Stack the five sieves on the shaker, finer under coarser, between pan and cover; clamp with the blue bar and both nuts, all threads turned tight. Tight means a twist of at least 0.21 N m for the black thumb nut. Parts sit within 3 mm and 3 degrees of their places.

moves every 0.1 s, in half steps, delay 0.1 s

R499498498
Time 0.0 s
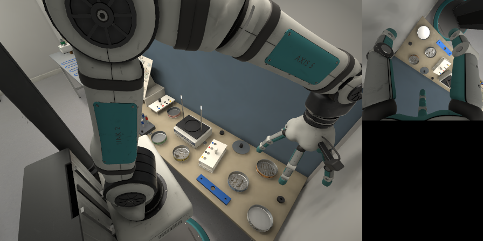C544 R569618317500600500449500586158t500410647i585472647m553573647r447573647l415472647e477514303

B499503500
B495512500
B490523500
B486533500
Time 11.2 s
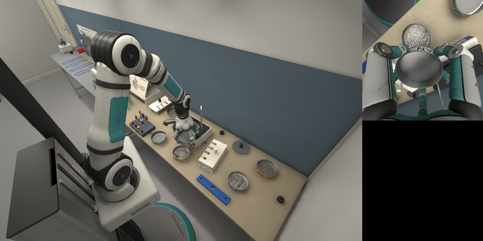C544 R488691412500600499571500570098t500442647i548484646m531541646r465549647l439478646e453549360

R510502589
R530502577
R543502561
R538500539502502499500
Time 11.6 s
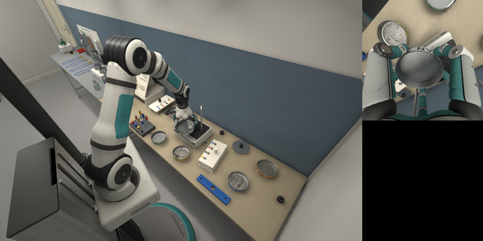C544 R490692432500600499572501569098t500442647i548484646m531541646r465549647l439478646e455556371

R524500521
R512498510502500499500
R506498504m488488497r511484498l520510498
hold
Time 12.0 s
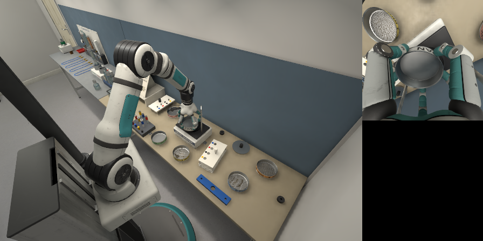C544 R496692439500600499573500568098t500442647i548484646m531541646r465549647l439478646e458560374

hold
R498496496
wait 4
R500498496
hold
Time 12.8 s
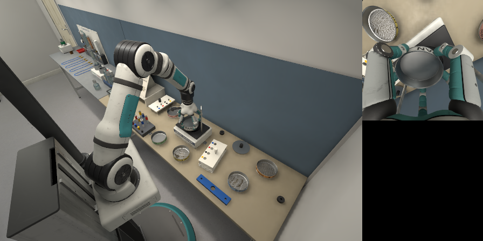C544 R496692439500600500573500568098t500442647i548484646m531541646r465550647l439478646e459560374

R500496496
hold
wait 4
R505500506
R510502515
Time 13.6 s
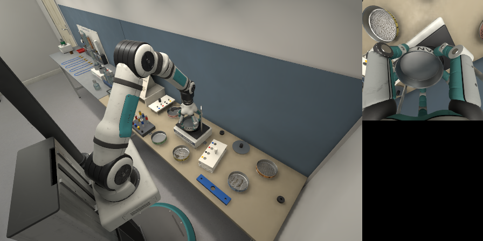C544 R496692438500600500573500568098t500442647i548484646m531541646r465550647l439478646e459560374

R512508523
R512514523
R508518516
R505520504
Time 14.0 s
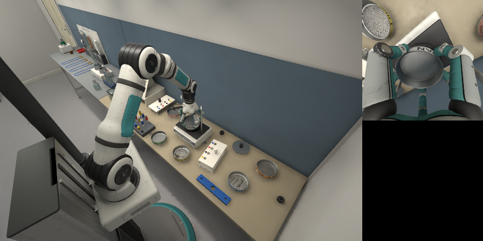C544 R499695444500600500573500568098t500442647i548484646m531541646r465550647l439478646e461564379

R502520499
R501516497
R499506498
hold
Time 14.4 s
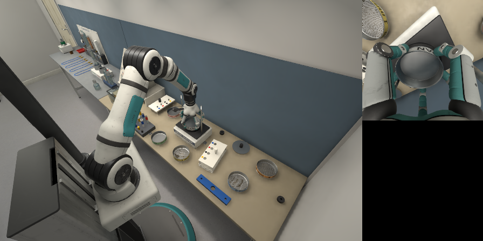C544 R499700444500600500573500568098t500442647i548484646m531541646r465550647l439478646e462566380

hold
Rt500506500i489504498m490491498r508488499l515508499
Rt500502500i496501500m497497500r503496500l505503500
R498496496t500499500i501500500m500501500r500501500l499500500
hold
R499494498t500499500i501500500m500501500r499500500
R499492498t500499500i501500500m500501500l499500500
